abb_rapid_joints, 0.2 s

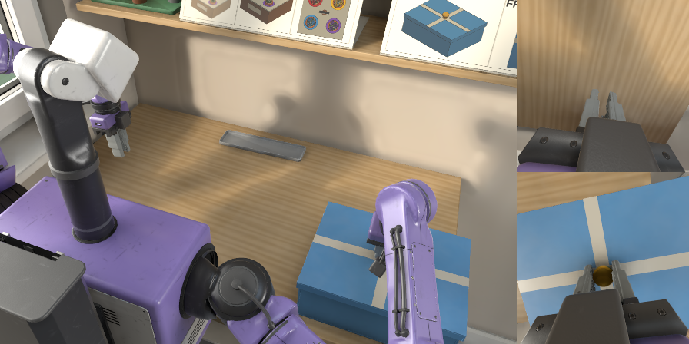R joints 111 119 96 135 -47 -116 54, 331 -452 130, 34 0 -94, 0 -100 0, 31. L joints 168 23 7 116 -5 -65 -57, 439 257 112, 1 -9 -100, -100 0 -1, 16. Torso joints 568. Base. Camera -329 -423 841, 72 28 -64, 37 -93 1
T_ROB_R: MoveAbsJ [110.6,119.1,95.9,134.7,-46.9,-116.2,54.4], vmax, fine, tool0;
T_ROB_R: g_MoveTo 30.5;
T_ROB_L: MoveAbsJ [168.4,23.0,6.6,116.5,-5.3,-64.9,-56.8], vmax, fine, tool0;
T_ROB_L: g_MoveTo 16.0;
Set_torso [567.5];
Set_base [0.0,0.0,0.0];

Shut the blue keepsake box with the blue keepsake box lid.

T_ROB_R: MoveAbsJ [110.7,119.4,95.3,134.8,-47.6,-115.7,54.0], vmax, fine, tool0;
T_ROB_R: g_MoveTo 20.5;
Set_base [-0.1,0.0,0.0];
